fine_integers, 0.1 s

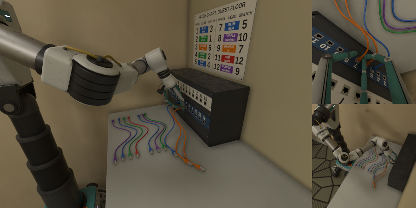R 698 -15 922, 42 7 -91, -15 99 0, 16, tips 0 -29 199, 6 3 200, -6 3 200. Base. Camera 395 -685 1262, 22 89 -40, 96 -27 -6
69792,-1496,92180,-2067,26984,485,1557,0,-2890,19940,631,339,20012,-551,345,20000,0,0,0

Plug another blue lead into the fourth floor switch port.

69451,-1489,92652,-2065,26991,486,1551,0,-2917,19883,575,364,19993,-510,348,19990,-1,-13,0
